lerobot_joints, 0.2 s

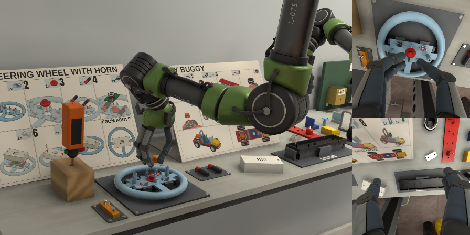R joints 0 24 84 43 -108 84, 618 -139 193, 14 5 -99, 30 -95 0, 126, tips 0 -75 146, 12 74 147, -12 74 147. L joints 38 -3 101 36 -107 81, 386 392 76, -2 6 -100, 36 -93 -6, 22, tips 0 20 145, 12 -20 147, -12 -18 147. Torso joints 735. Base. Camera -691 721 524, 90 -32 -28, -31 -95 7
{"right_j1.pos": -0.4, "right_j2.pos": 24.3, "right_j3.pos": 83.7, "right_j4.pos": 43.0, "right_j5.pos": -108.1, "right_j6.pos": 83.5, "right_grip.pos": 100, "right_thumb_x.pos": 0.0, "right_thumb_y.pos": -74.8, "right_thumb_z.pos": 145.6, "right_index_x.pos": 11.5, "right_index_y.pos": 73.6, "right_index_z.pos": 146.7, "right_middle_x.pos": -11.5, "right_middle_y.pos": 73.6, "right_middle_z.pos": 146.7, "left_j1.pos": 38.3, "left_j2.pos": -3.2, "left_j3.pos": 101.0, "left_j4.pos": 36.3, "left_j5.pos": -106.5, "left_j6.pos": 80.7, "left_grip.pos": 18, "left_thumb_x.pos": 0.0, "left_thumb_y.pos": 20.2, "left_thumb_z.pos": 145.3, "left_index_x.pos": 11.5, "left_index_y.pos": -19.8, "left_index_z.pos": 146.9, "left_middle_x.pos": -11.5, "left_middle_y.pos": -18.4, "left_middle_z.pos": 146.5, "t1.pos": 734.6, "forward.pos": 0.0, "left.pos": 0.0, "turn_left.pos": 0.0}

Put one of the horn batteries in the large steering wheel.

{"right_j1.pos": -0.4, "right_j2.pos": 24.3, "right_j3.pos": 83.7, "right_j4.pos": 43.0, "right_j5.pos": -108.1, "right_j6.pos": 83.5, "right_grip.pos": 100, "right_thumb_x.pos": 0.0, "right_thumb_y.pos": -74.8, "right_thumb_z.pos": 145.6, "right_index_x.pos": 11.5, "right_index_y.pos": 73.6, "right_index_z.pos": 146.8, "right_middle_x.pos": -11.5, "right_middle_y.pos": 73.6, "right_middle_z.pos": 146.8, "left_j1.pos": 32.8, "left_j2.pos": -4.4, "left_j3.pos": 106.2, "left_j4.pos": 38.4, "left_j5.pos": -107.3, "left_j6.pos": 86.8, "left_grip.pos": 19, "left_thumb_x.pos": 0.0, "left_thumb_y.pos": 20.9, "left_thumb_z.pos": 145.3, "left_index_x.pos": 11.5, "left_index_y.pos": -19.9, "left_index_z.pos": 146.8, "left_middle_x.pos": -11.5, "left_middle_y.pos": -19.2, "left_middle_z.pos": 146.5, "t1.pos": 734.6, "forward.pos": -0.2, "left.pos": 0.1, "turn_left.pos": 0.0}
